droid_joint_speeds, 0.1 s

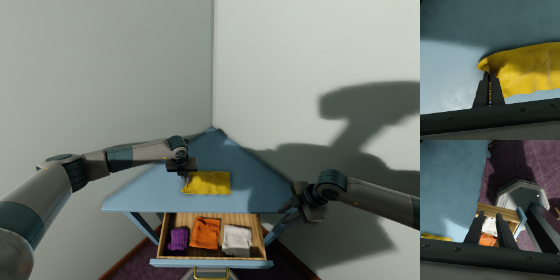R joints 27 64 -63 126 -120 68 -38, 372 -287 873, -1 24 -97, -100 -7 0, 29. L joints 54 27 -85 90 -121 76 -117, 558 110 813, 0 -5 -100, -2 -100 5, 3. Torso joints 874. Base. Head 0 49. Camera 133 -1 1596, 66 0 -75, 0 -100 0

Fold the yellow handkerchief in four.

[0.00, 0.00, 0.00, 0.01, -0.01, 0.00, 0.00, 0.77, 0.09, -0.02, -0.04, 0.19, -0.12, 0.20, 0.23, 1.00, 0.000, 0.000, 0.000, 0.00, 0.00, 0.00]
